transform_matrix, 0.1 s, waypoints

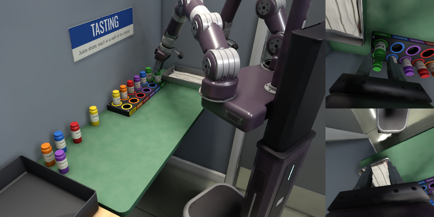R 361 -164 149, 0 0 -100, -17 98 0, 44. L 601 47 106, 31 14 -94, -41 91 -1, 44. Base. Camera -466 854 706, 66 -52 -54, -61 -79 2
right matrix: -0.985 -0.175 -0.002 0.361 -0.175 0.985 0.001 -0.164 0.001 0.001 -1.000 0.149; gripper: 0.044
left matrix: -0.856 -0.409 0.315 0.601 -0.386 0.912 0.136 0.047 -0.343 -0.005 -0.939 0.106; gripper: 0.044
base: 0.000 0.000 0.000

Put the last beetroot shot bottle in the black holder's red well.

right matrix: -0.985 -0.175 0.002 0.361 -0.175 0.985 0.000 -0.164 -0.002 0.000 -1.000 0.150
left matrix: -0.856 -0.411 0.313 0.595 -0.388 0.912 0.136 0.053 -0.342 -0.005 -0.940 0.134
